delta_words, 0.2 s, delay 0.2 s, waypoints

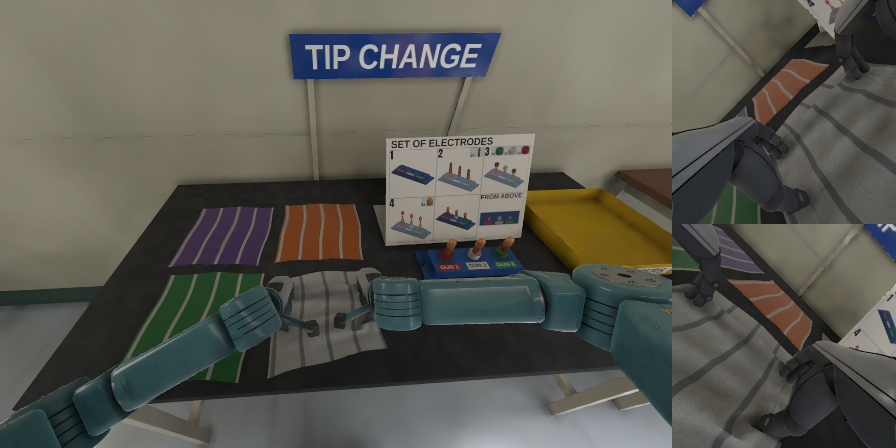R 69 523 291, 0 100 2, -6 -2 100, 59, tips 15 9 124, 21 84 126, 4 84 125. L -112 523 270, 0 100 2, 6 2 -100, 59, tips 15 -10 125, 21 -84 126, 4 -84 125. Base. Head 0 43. Camera 539, 0 68 73, 100 0 0

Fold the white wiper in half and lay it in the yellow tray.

R down 6 tipaway 0 open 1t500500500i500500500m500501500 L down 5 tipaway 0 close 1t500500500i500500500m500500500 B500500500
